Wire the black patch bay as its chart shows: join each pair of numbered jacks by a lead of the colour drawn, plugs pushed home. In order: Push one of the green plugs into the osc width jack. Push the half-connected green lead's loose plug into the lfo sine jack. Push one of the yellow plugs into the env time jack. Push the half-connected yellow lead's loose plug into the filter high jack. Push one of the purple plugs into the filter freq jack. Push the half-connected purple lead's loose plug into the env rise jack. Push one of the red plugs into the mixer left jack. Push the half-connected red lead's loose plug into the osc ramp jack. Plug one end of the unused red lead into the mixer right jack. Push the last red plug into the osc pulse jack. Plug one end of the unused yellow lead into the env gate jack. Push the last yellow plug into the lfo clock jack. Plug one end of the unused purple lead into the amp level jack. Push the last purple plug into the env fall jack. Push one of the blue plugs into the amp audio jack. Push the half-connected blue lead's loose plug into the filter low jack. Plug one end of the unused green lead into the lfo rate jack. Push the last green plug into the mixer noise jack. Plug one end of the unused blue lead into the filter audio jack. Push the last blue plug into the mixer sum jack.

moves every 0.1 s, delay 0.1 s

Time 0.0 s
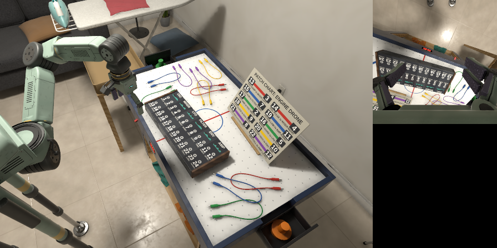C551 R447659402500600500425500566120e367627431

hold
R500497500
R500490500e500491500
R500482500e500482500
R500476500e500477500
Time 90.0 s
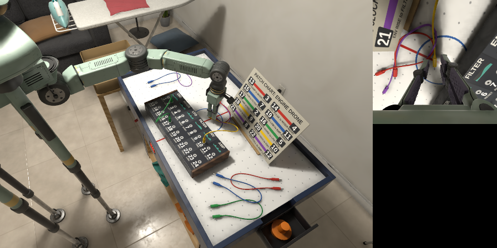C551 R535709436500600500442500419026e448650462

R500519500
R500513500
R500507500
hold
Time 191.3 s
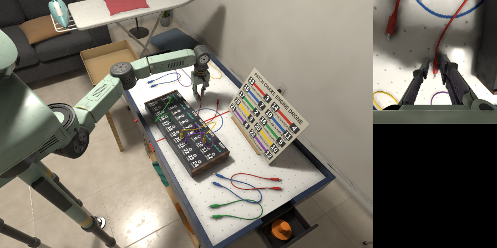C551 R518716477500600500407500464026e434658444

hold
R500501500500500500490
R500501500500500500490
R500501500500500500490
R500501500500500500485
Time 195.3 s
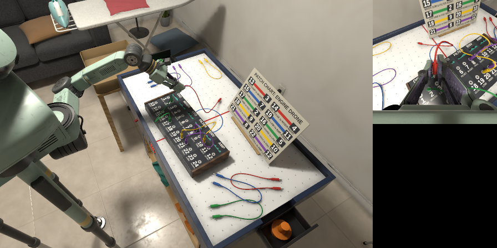C551 R494676448574567499496503400010e368677440

Re485464499
Re487461498
Re491468498
hold
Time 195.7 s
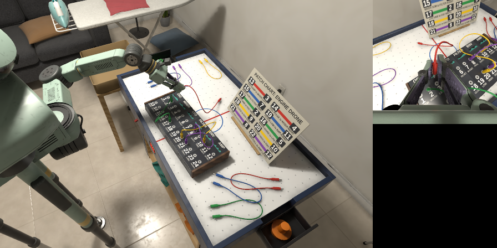C551 R494676448574567499496503400010e362661440

hold
hold
R500521498499499495500
R500541496498498491500
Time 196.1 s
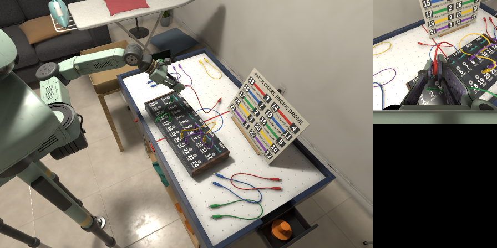C551 R494677448575566499496503400010e361657440

R501546497497498491500
R502538498498499494500
R502525499
R501515500500500499500
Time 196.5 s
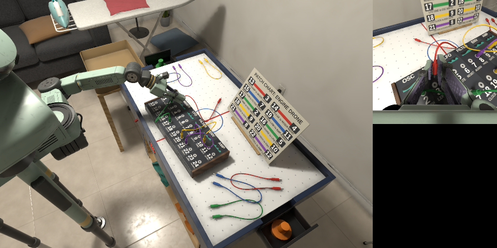C551 R494694446582558498498500400010e356673435

R500506500
R500502500
hold
hold
R499504500500499500500
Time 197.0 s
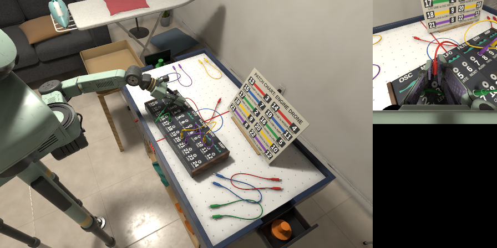C551 R494696446582557498498500400010e356676434

R498507500
R494506500
R490502500
R491502500
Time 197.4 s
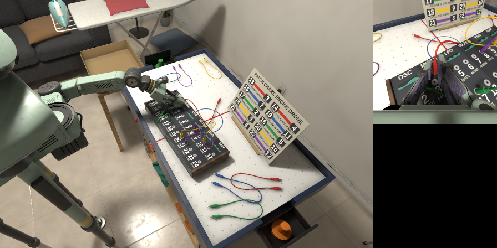C551 R493698446582557499499500400010e355677433

R496504500
R497506500
R496505501500500501500
R496504501500500507500
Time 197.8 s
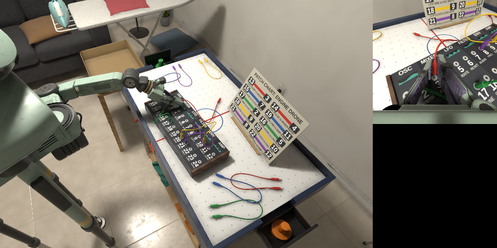C551 R491699446582557499499501400010e352678431

R495504501500500514500
R495504501500499518500
R494503501500499518500
R494503501500499518500
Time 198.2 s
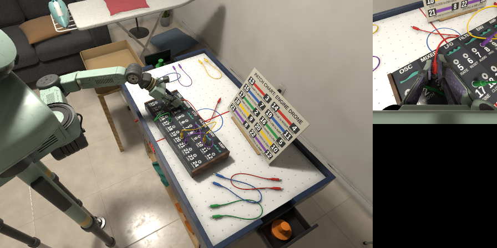C551 R491699446572569499499501400011e356670436

R494502501500500519500
R495502501500500519500
R496502501500500518500
R496502500501499518500
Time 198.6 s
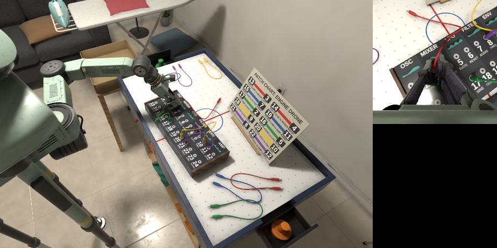C551 R489699447554584499498500400011e365656442

R496501500501500517500
R497501500500500512500
hold
hold
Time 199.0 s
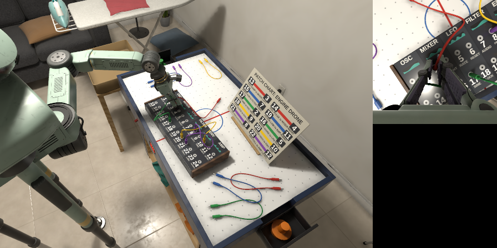C551 R489699447539592499499500400011e374646445

R498503500500500501490
R498505500
R499508500
R499510500
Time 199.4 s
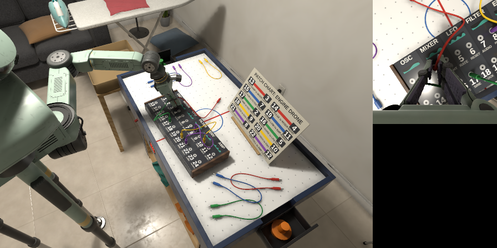C551 R489699447539592499499500400010e374646445

R499510500
R498512500
R498514500
R499514500500500502500
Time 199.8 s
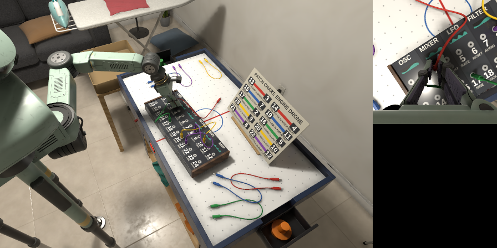C551 R489701447539592499499500400010e374647445

hold
hold
R499507500
R499502500500500502510
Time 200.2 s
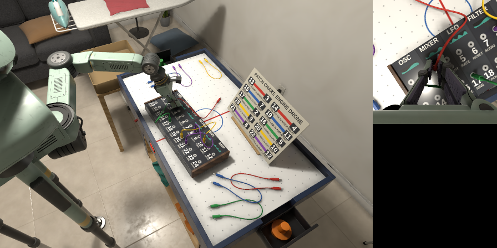C551 R489701447539592500499500400010e374647445

R499501500
hold
hold
hold
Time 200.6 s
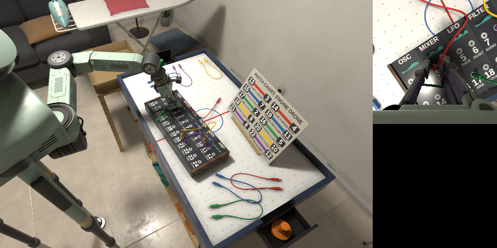C551 R488701447538593500499500400020e375647445

hold
R498496500
R497491500
R495482500
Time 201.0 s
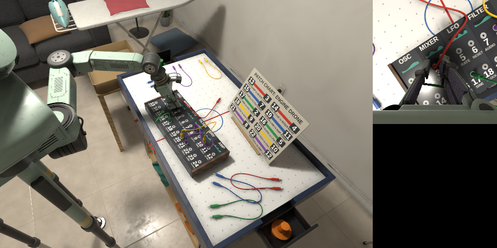C551 R488700447538593500499500400020e375646445

R493473500500502501505
R493460500501504501500
R495449500503506501500
R498440500504509502500
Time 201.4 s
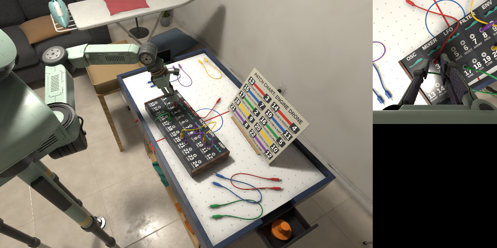C551 R485687447537593499495501400025e373641444

R501436500505513503500
R510442502506519504500
R519454504508525505500
R531470506510533506500
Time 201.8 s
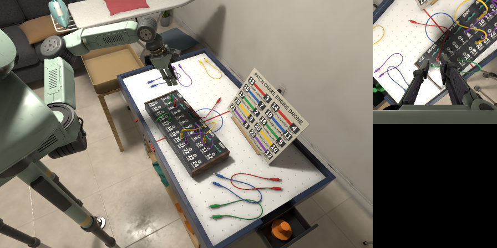C551 R487662447533595499473509404025e378629443

R540484508512539507500
R547494511512544508500
R551500512512547508500
R552502512511548508500
